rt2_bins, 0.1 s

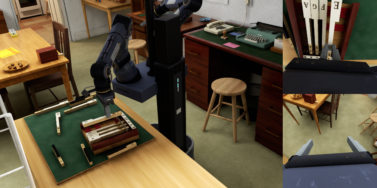R 296 -308 247, 80 14 -59, 24 -97 9, 110. L -252 582 104, 0 0 -100, 94 -35 0, 12. Base. Camera -1220 1289 844, 63 -61 -48, -73 -68 -9

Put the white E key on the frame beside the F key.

0 128 128 128 128 128 128 0 126 129 127 128 128 128 254 128 128 128
